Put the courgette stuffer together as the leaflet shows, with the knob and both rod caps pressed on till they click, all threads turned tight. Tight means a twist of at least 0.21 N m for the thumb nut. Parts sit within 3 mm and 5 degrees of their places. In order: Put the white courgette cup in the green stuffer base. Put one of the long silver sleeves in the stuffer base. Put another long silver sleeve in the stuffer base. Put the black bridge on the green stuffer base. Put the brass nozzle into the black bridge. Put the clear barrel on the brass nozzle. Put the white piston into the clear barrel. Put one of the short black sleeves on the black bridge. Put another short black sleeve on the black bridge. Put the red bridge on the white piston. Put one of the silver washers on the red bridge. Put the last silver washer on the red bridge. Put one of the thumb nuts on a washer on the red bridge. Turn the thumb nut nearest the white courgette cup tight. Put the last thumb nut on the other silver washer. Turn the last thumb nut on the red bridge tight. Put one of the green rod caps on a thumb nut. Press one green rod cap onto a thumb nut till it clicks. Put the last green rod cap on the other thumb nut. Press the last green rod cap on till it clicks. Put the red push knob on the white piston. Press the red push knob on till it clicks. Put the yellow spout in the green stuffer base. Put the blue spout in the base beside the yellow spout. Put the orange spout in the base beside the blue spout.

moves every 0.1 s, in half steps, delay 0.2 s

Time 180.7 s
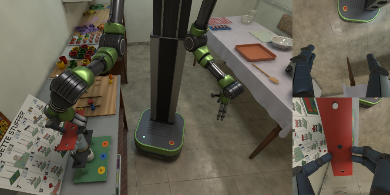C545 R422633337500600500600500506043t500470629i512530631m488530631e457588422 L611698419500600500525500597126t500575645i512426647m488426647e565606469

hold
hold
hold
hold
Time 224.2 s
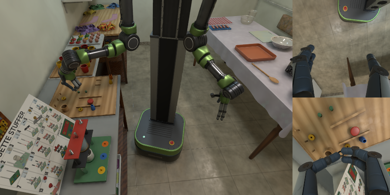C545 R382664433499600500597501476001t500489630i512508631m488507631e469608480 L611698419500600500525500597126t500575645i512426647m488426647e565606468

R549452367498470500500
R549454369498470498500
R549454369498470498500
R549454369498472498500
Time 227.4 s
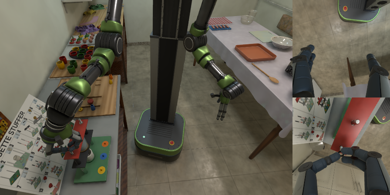C545 R421642323499600500583500555001t500489630i512508631m488507631e455583417 L611698419500600500525500597126t500575645i512426647m488426647e565606469

hold
hold
hold
hold
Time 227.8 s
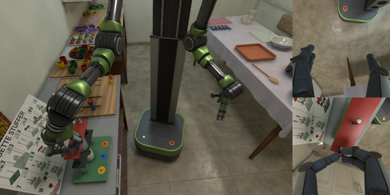C545 R421644323499600501583500555001t500489630i512508631m488507631e455583417 L611698419500600500525500597126t500575645i512426647m488426647e565606469

hold
R500498504
hold
hold
R500498504
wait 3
R504498504
hold
hold
R500500502
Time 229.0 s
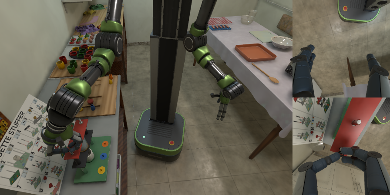C545 R421644324499600500583500555001t500489630i512508631m488507631e455584418 L611698419500600500525500597126t500575645i512426647m488426647e565606469

R500500502
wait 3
R500500502
hold
R500502502
R500502502
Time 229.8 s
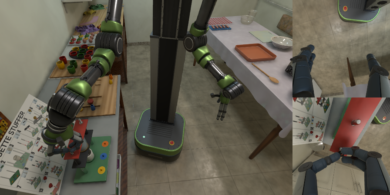C545 R421644324499600500583500555001t500489630i512508631m488507631e455584418 L611698419500600500525500597126t500575645i512426647m488426647e565606469

R500504502
R500504502
R500506502
R502506502
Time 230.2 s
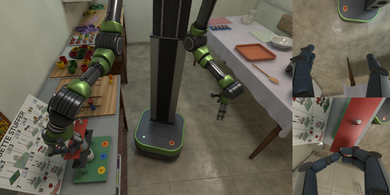C545 R421645324499600501583500555001t500489630i512508631m488507631e455584417 L611698419500600500525500597126t500575645i512426647m488426647e565606469

R502508502
R502512502
R502514504
R502516504
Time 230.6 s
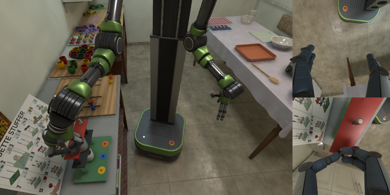C545 R421646323499600500583501555001t500489630i512508631m488507631e455583417 L611698419500600500525500597126t500575645i512426647m488426647e565606469

R502516504
R502516504
R502516504
R500512504
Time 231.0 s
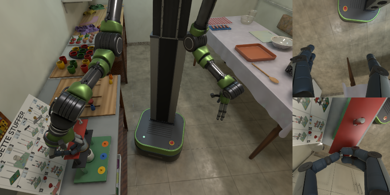C545 R421648323499600501583500555001t500489630i512508631m488507630e455583417 L611698419500600500525500597126t500575645i512426647m488426647e565606469

R500508504
hold
hold
hold
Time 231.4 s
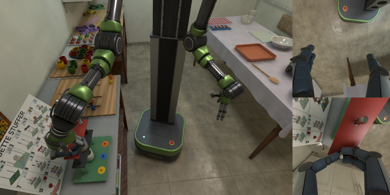C545 R421650323499600500583500555001t500489630i512508631m488506630e455583417 L611698419500600500525500597126t500575645i512426647m488426647e565606469

Rt500501499
Rt500501500i500499500m500499500
Rt500499500i500501500m500501500
Rt500498500i500502500m500503500
